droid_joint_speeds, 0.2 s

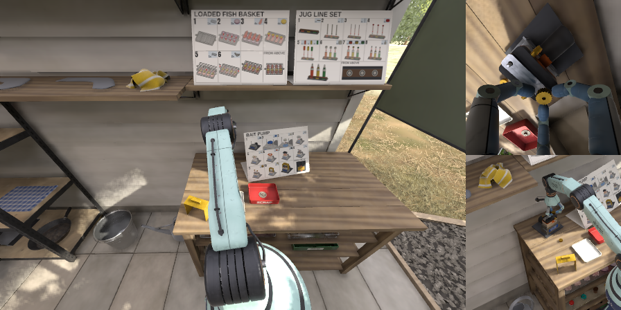R joints 85 56 56 10 68 61, 37 -663 123, 0 1 -100, -86 -50 -1, 30, tips 0 -23 133, 20 12 132, -20 12 133. Torso joints 256. Base. Head -90 38. Camera -26 123 718, 0 -79 -61, -100 0 0

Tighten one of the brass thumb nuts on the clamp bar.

[0.00, 0.00, 0.00, 0.00, 0.00, 0.00, 0.85, 0.000, 0.025, 0.000, -0.021, -0.009, 0.000, 0.017, -0.016, -0.001, 0.000, 0.000, 0.000, 0.00, 0.00, 0.00]
